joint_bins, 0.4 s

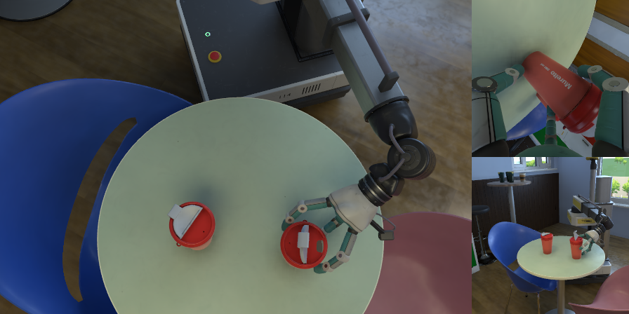R joints -93 156 156 -55 -76 80, 202 821 765, 78 29 -56, 53 19 83, 94, tips 0 -55 147, 47 29 146, -47 29 146. Torso joints 423. Camera 370 913 1636, -9 -33 -94, -96 28 -1

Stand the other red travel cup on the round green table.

125 127 127 128 126 130 175 128 126 128 130 129 128 127 129 128 128
